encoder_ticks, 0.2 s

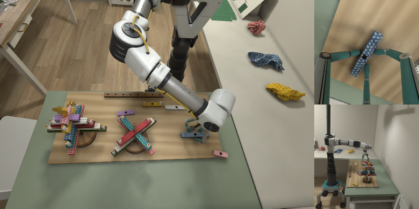R joints 94 20 -109 78 -85 73 57, 566 -1 25, 0 0 -100, -100 1 0, 42, tips 0 -28 199, 24 14 199, -24 14 199. Torso joints 334. Base. Camera 823 -270 740, -51 11 -85, 6 99 9
3120,2273,813,2934,1084,2875,2702,42,0,-28,199,24,14,199,-24,14,199,334,0,0,2048

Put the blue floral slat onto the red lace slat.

3120,2273,813,2934,1084,2875,2702,37,0,-25,199,21,12,199,-21,12,199,334,0,0,2048
